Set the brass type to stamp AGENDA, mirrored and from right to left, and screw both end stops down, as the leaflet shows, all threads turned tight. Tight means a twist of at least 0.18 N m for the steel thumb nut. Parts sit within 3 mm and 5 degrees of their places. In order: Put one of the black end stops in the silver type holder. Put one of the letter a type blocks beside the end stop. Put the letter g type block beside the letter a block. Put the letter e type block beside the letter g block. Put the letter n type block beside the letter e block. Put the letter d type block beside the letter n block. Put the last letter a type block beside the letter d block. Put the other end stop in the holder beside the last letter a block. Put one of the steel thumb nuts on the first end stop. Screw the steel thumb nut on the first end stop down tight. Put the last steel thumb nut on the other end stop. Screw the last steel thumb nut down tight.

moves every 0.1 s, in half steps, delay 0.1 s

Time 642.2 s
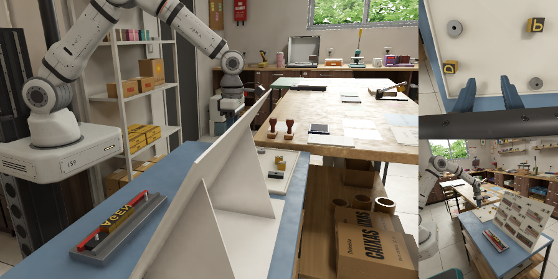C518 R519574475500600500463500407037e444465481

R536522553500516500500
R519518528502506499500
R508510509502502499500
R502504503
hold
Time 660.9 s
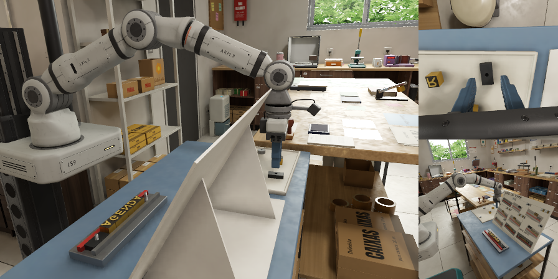C518 R545580433500600500470500405037e461493458

R501536502
R500528500
R500516500
hold
R498500501
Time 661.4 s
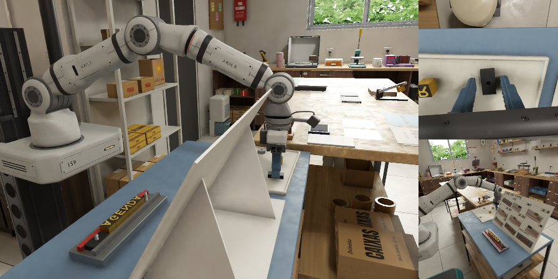C518 R545587433500600500471500404037e462496458

R500500500500500500463
hold
hold
R498500501
hold
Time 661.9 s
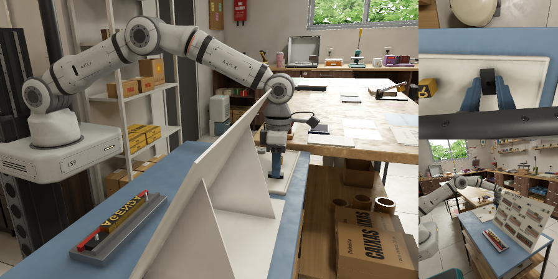C518 R545588433500600500471500404022e462496458

hold
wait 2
R500488500
R500474500
R495448503500506500500
R482428506500516500500
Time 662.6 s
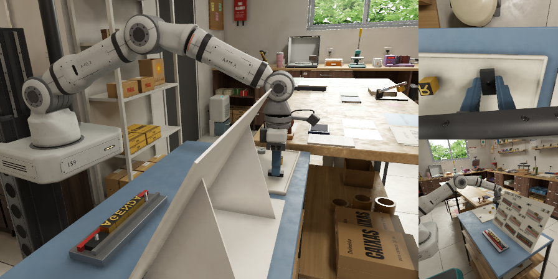C518 R545586433500600500471500404021e462495458

R452422512500530500500
R421432519500540500500
R398454516501548502500
R387474506501554502500
R386490491501560502500
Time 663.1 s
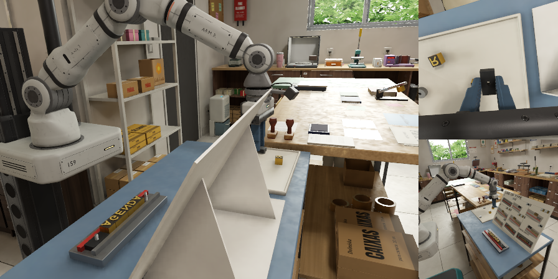C518 R530569437501600500445500416021e449473461

R388494480501562502500
R393496468501562502500
R396498457500564500500
R399500446500564500500
R403502441501562502500
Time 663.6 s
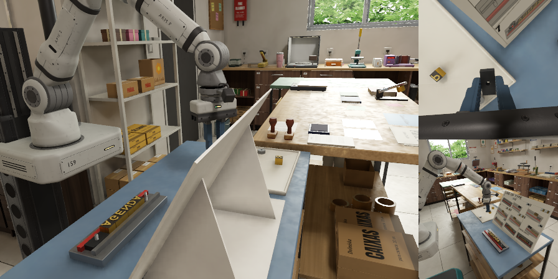C518 R501567431501600500409501459021e430457460

R408504434501560502500
R407506429498558501500
R410510425498554501500
R414518425500548500500
R428528433500538500500
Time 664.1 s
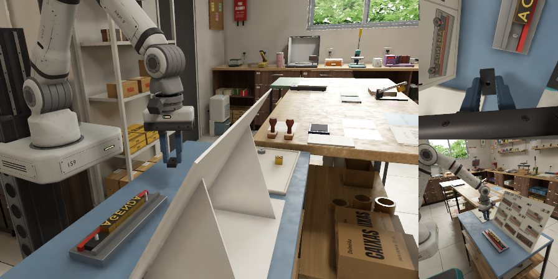C518 R478569415501600500400501508021e418451453

R441534447499528503500
R465532467499516503500
R484526484498508501500
R497514495
R500504500
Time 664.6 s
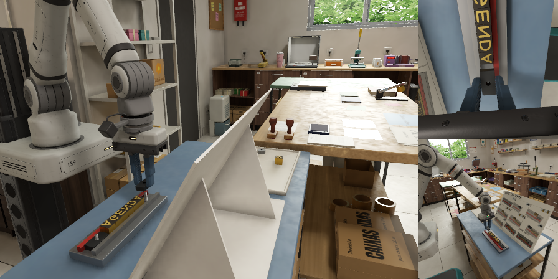C518 R463577401500600500406500535021e415453445

hold
hold
R500502500
R500508500
R500510500
R501508502
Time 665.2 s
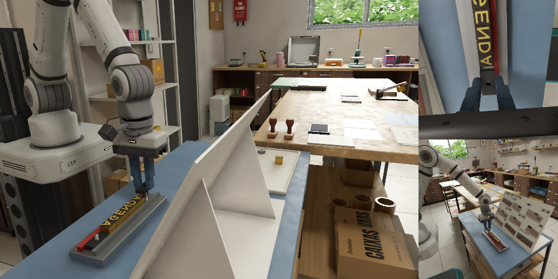C518 R463578401500600500406500535021e416454445

R501506502
R500508500
R500508500
R500508500
hold
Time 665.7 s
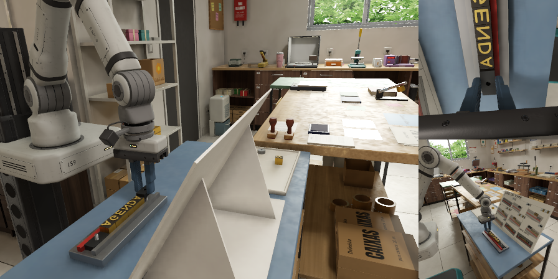C518 R463581401500600500406500535021e417455444

hold
hold
R500508500
R500516500
R500516500
R498510501500500500513
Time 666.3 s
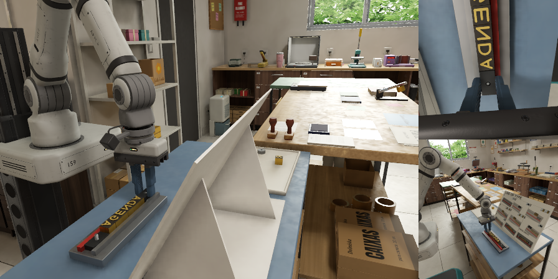C518 R463583401500600500406500535021e418456443

hold
hold
R500504500
hold
hold
R500492500
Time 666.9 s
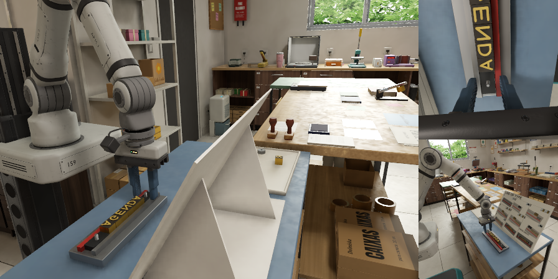C518 R463584401500600500407500535034e418456442

R502478503500500500506
R510460517
R524450537
R544456562500498500500
R560468586
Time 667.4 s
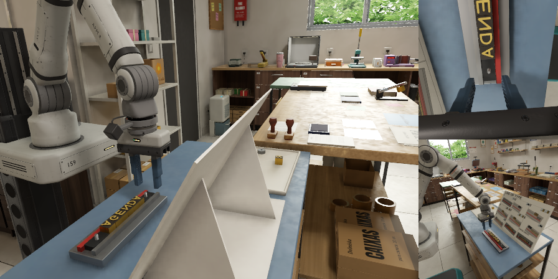C518 R465577405500600500407500535040e416453447

R565482599502498499500
R566488600502496499500
R568496599
R569502601500498500500
R567510602500498500500
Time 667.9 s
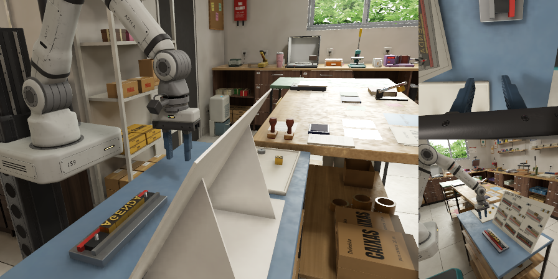C518 R480572427500600500406500533040e421451460

R564514597502496499500
R557520585
R547526568
R528528544
R515522521
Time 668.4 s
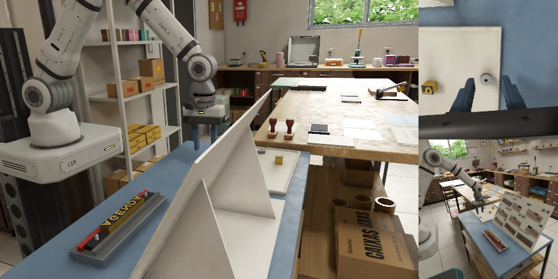C518 R498576453500600500405500531040e432455469

R504512507
hold
hold
hold
R500510500
R500522500
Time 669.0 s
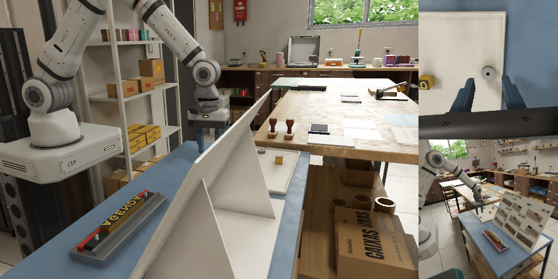C518 R500579456500600500405500531040e434457470

R500534500
R500538500
R500528500
R500516500
hold
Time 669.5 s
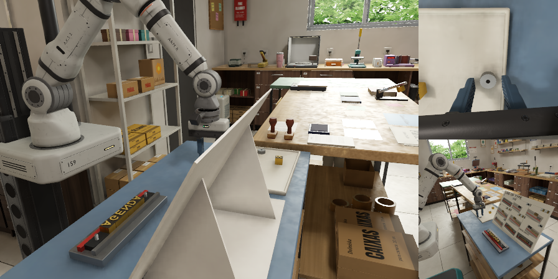C518 R500587456500600500405500531040e439461469

hold
R500500500500500500460
hold
hold
hold
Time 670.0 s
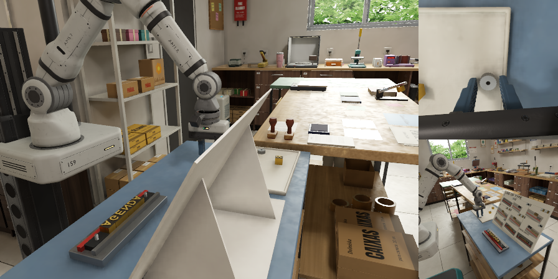C518 R500588456500600500405500531033e439461469

hold
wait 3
R500488500
R499472498
R493448488500498500500
R484430472500496500500
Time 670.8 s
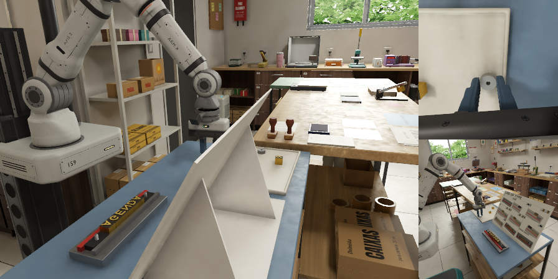C518 R500585456500600500405500531024e438460469

R469428444500494500500
R454438418500492500500
R446452400500490500500
R442464393498488501500
R441474391498488501500
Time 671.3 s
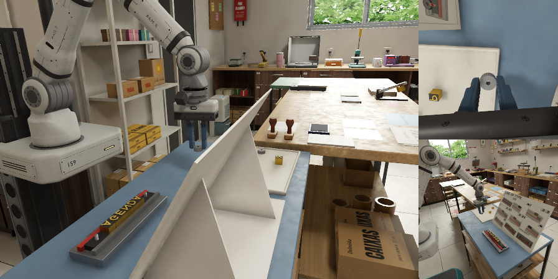C518 R492570442501600501403501526024e424451464

R441480391499488503500
R440484389498488501500
R440488389498486501500
R438492390498486501500
R439496388498488501500
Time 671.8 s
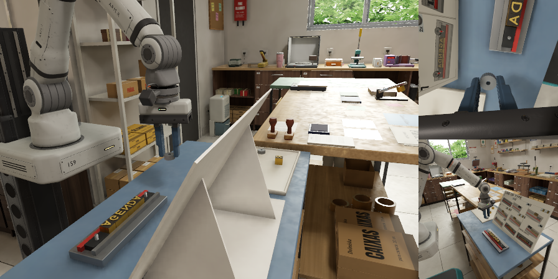C518 R475564411501600501401500514024e415450453

R439500388498488501500
R440504389500488500500
R441508391500490500500
R441512391498490501500
R446516404498492501500
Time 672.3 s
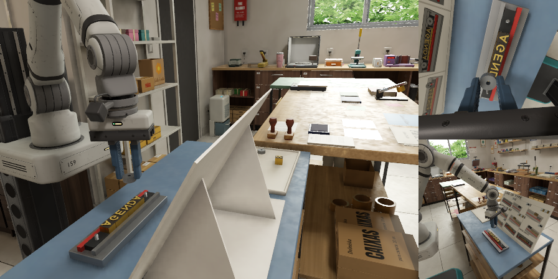C518 R459564381501600501400501503024e410453439

R456522421498494501500
R472522449
R486520471
R494512490
hold
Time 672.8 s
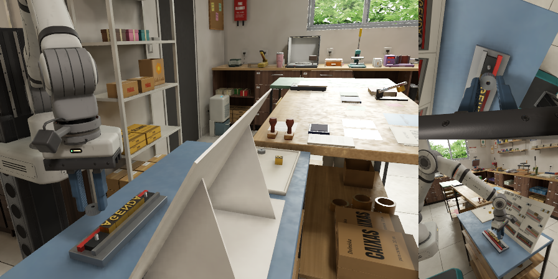C518 R449569363500600500400500498024e408459428

hold
hold
hold
R501512502
R501524502
R500536500
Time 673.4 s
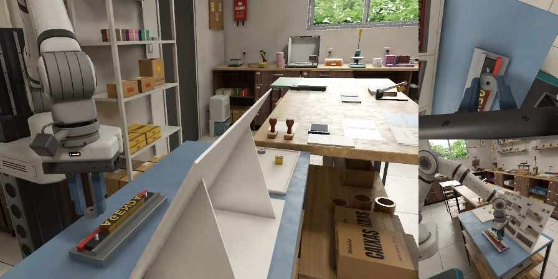C518 R449570363500600500400500498024e408460428

R500538500
R500532500
R500520500
R500510500
R498508501
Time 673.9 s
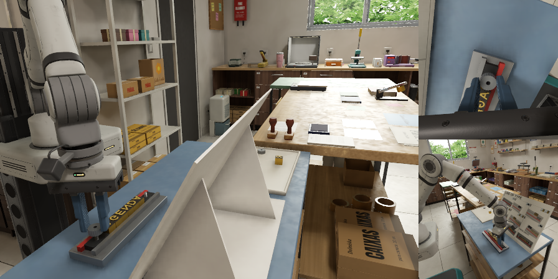C518 R449578363500600500400500498024e410463425

R500508500
R500508500
R500510500
R500510500
R500506500
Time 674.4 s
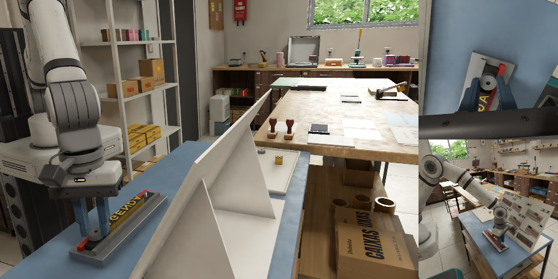C518 R449581363500600500400500498024e411464424

hold
hold
R500504500500536500500
R500502500500574500500
R500502500500596500500
R500502500500602500500
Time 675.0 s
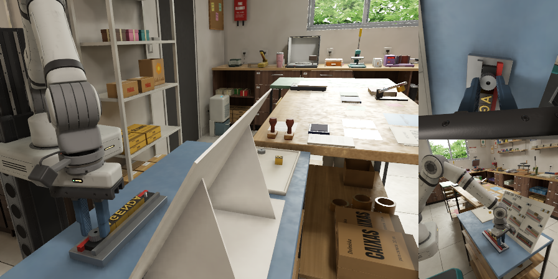C518 R449581363500600500403500524024e411464424

R500502500500594500500
R500502500500570500510
R500502500500504500506
R499502498500438500500
R498500497500406500500
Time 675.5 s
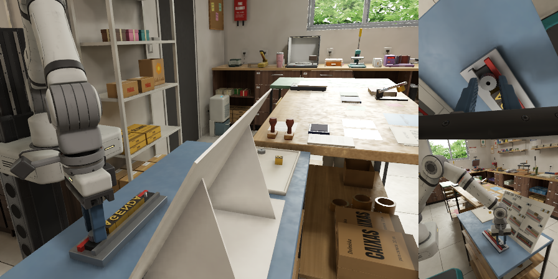C518 R449582363500600500433500574035e411465424

R500498496500398500500
R501498495500398500500
R501500495500398500500
R502500496500398500500
R504500500500414500492
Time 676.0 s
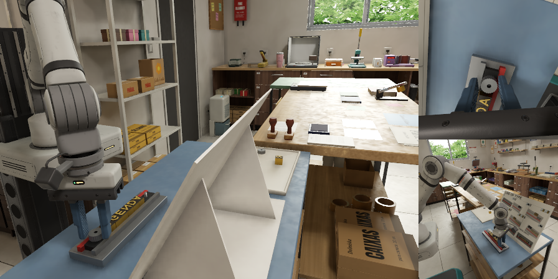C518 R449582362500600500400500493030e411465423

R501500502500490500500
R497500499500570500500
R496500500500612500500
R494500501500622500500
R495500503500622500500
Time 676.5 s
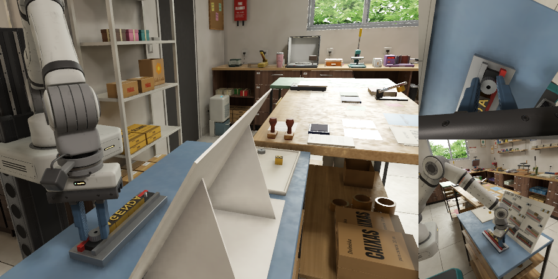C518 R449582362500600500400500504025e411465423

R495500503500622500500
R496500505502622499500
R498498504502604499505
R501500502500522500500
R503500498498434501500
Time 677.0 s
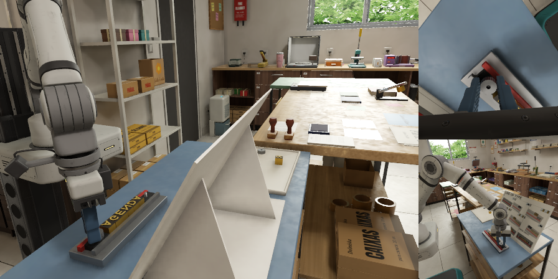C518 R447582362500600500449500586025e410465423

R502500496500388500500
R502500496500378500500
R503500498500378500500
R506498499500380500500
R507498500500380500500
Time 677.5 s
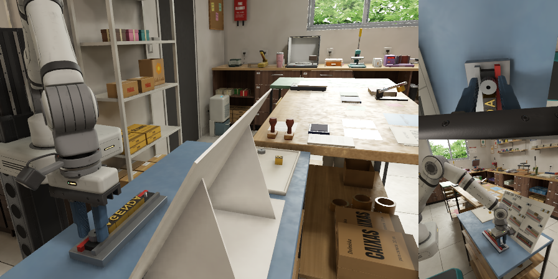C518 R448582362500600500406500534030e411465423

R505500501500394500493
R500500500500476500500
R496500498500568500500
R496500500500614500500
R496500500500622500500
